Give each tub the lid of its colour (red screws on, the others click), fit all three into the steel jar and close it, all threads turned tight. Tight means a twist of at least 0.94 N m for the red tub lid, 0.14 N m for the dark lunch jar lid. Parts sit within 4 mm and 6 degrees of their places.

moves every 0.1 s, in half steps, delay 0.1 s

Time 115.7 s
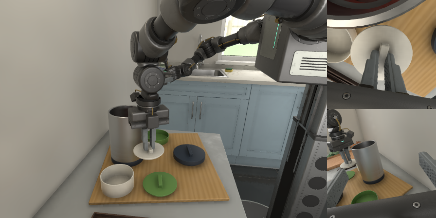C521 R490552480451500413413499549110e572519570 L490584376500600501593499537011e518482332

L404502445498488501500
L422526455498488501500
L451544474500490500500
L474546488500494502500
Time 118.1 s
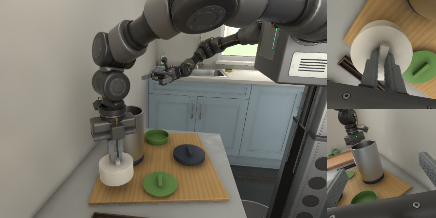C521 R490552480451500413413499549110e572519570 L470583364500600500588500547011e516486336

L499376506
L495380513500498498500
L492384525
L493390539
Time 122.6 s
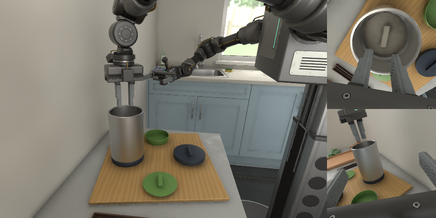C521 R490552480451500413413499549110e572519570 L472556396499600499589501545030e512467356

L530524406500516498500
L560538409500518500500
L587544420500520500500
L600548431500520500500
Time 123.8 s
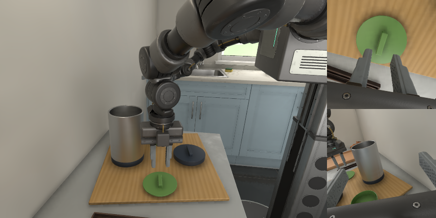C521 R490552480451500413413499549110e572518570 L502593366500600499599500511030e524488321

hold
L500500500
hold
L500504500
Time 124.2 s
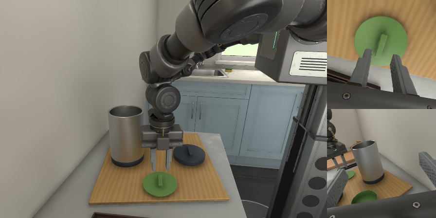C521 R490552480451500413413499549110e572519570 L502594366500600499599500511030e524490321

L500520500
L498538500501502502500
L498544500
L498540500
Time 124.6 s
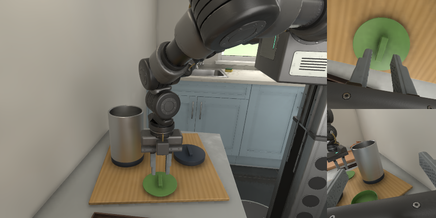C521 R490552480451500413413499549110e572519570 L502599366499600500599501510030e524492322

L500534502
L500530500
L502518500
L500506500
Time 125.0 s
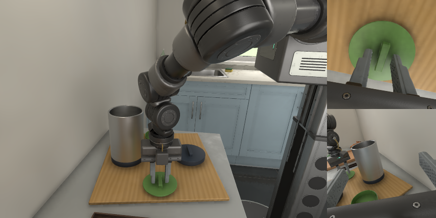C521 R490552480451500413413499549110e572519570 L501606366499600500600501510030e523497323

L500500500
L500500500500500500470
hold
hold
hold
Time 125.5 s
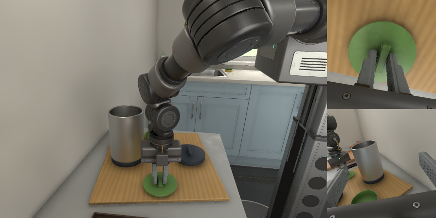C521 R490552480451500413413499549110e572519570 L501606366499600500600501510012e523498323

hold
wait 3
L501482502
L504464509
L510456535
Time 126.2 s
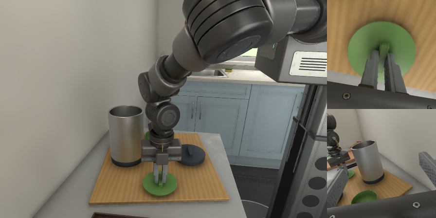C521 R490552480451500413413499549110e572519570 L501604366499600500599501510011e523497323

L517460566
L527470597e463488563
L529476614e455492586
L526482625e452492600
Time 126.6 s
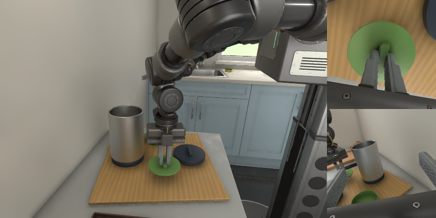C521 R490552480451500413413499549110e572519570 L505597380499600500599501510011e520493329

L518484625
L506484625
L491482627
L475484624
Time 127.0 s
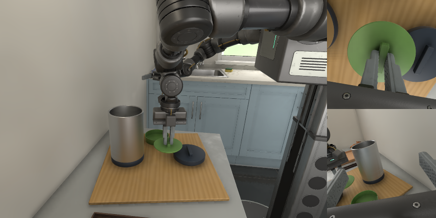C521 R490552480451500413413499549110e572519570 L508594405499600500600501510011e511493350

L462486618
L455494611
L458506599
L469518571
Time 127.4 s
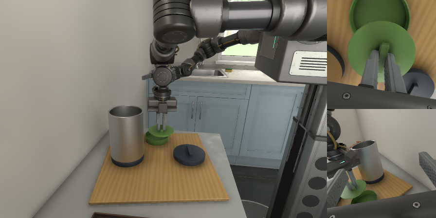C521 R490552480451500413413499549110e572519570 L501592429500600500600500510011e507493373

L483526539
L493520513
L498508501
hold
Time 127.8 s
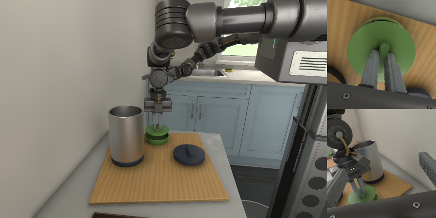C521 R490552480451500413413499549110e572519570 L497596436499600500600501510011e508496384

hold
hold
L500514500500500498500
L500528500
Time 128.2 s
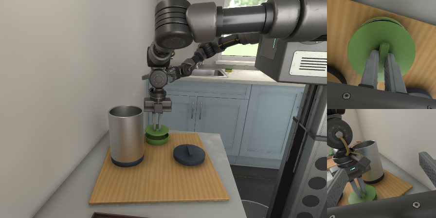C521 R490552480451500413413499549110e572519570 L497596436499600500600501510011e508496384

L502536500
L500534500
L500530500
L500530498
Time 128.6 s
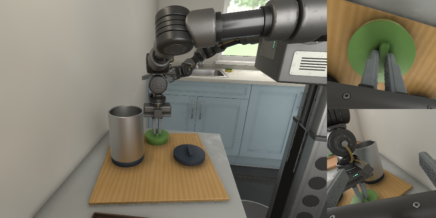C521 R490552480451500413413499549110e572519570 L497601436500600500599500510011e508500385

L500532498
hold
hold
L500508500e499496504
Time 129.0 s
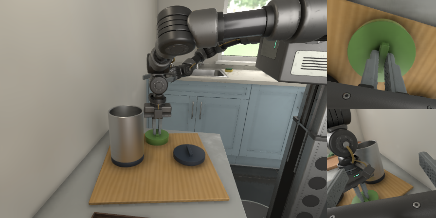C521 R491552480451500413413499549110e572519570 L497602436499600500599501510011e509501385

L500480500
L500440500
L500398500
L503378497500498500500
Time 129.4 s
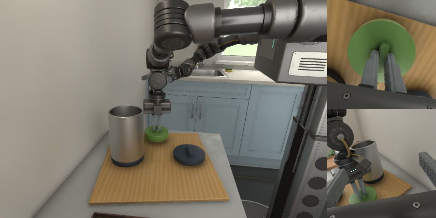C521 R490553480451500413413499549110e572519570 L497595436500600501600500510011e508497384

L501374494
L496378491e506406485
L490382483e512394484
L485388468
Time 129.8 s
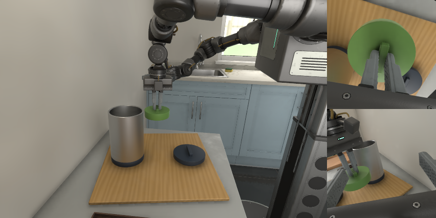C521 R490552480451500413413499549110e572519570 L497570435500600501599500511011e508480380

L480398452
L472426434500498500500e517438444
L463456419e518450443
L452482408
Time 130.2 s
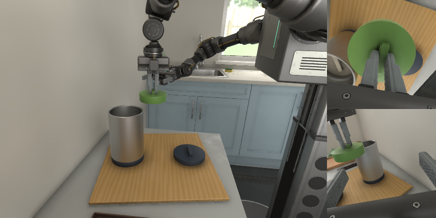C521 R491552480451500413413499549110e572519570 L492552425500600500599500511011e511463371

L438494405
L428500411498498500500
L427502425
L438500448
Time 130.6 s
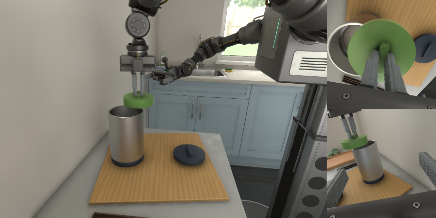C521 R490552480451500413413499549110e572519570 L480551407500600500599500512011e513460360

L454500467
L477498486
L491498496
hold
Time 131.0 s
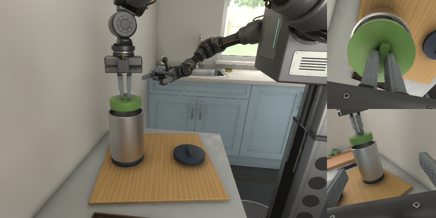C521 R490552480451500413413499549110e572519570 L472551401500600500599500512011e513461359

hold
L502500500
L502510500502500500500
L502526500
L502542499
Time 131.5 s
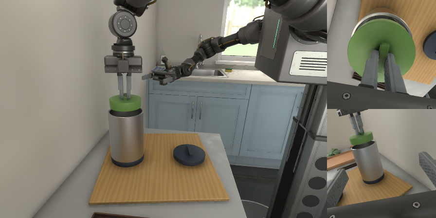C521 R490552480451500413413499549110e572519570 L472552401500600500599500512011e513462359

L500548498
L500546500
L500544500
L500540500
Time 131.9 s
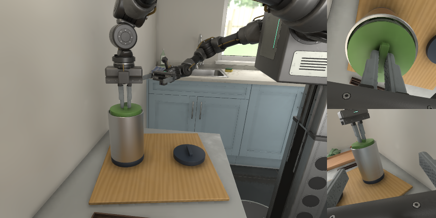C521 R490552480451500413413499549110e572519570 L472560400500600500599500512011e511467359

L502536500
L502524500
L500512500
L500502500
